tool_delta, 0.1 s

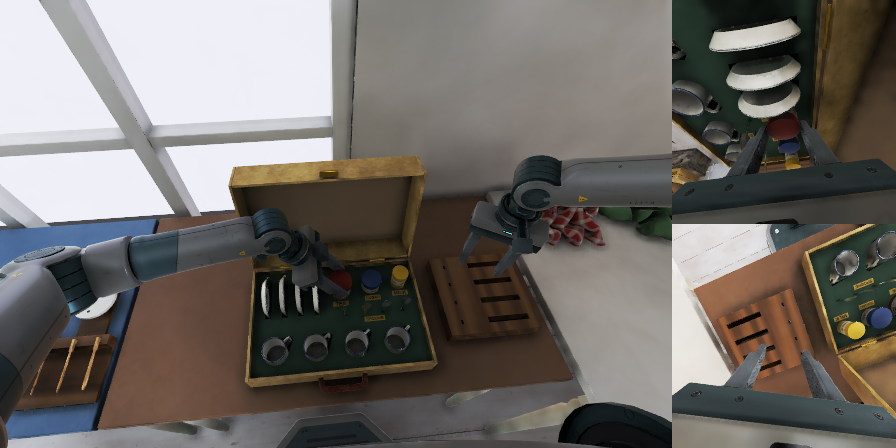R 328 634 367, 0 100 0, -91 0 42, 66. L 8 711 365, 51 86 5, -9 0 100, 59. Base. Head -5 53. Camera 802, 0 80 60, 100 0 0

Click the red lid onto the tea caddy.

R499500500 L496500492500501500490
